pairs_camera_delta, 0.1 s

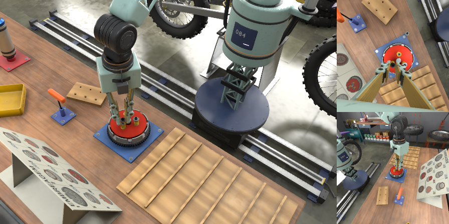R -158 16 1090, -6 66 75, 96 -18 23, 19. Base. Camera 960, 6 -66 -75

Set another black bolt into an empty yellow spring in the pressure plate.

position x=+0 y=+3 z=+3 rotation rx=+0.0 ry=-0.1 rz=+0.1 grip=-5 | base forward=+0 left=+0 turn_left=+0.0
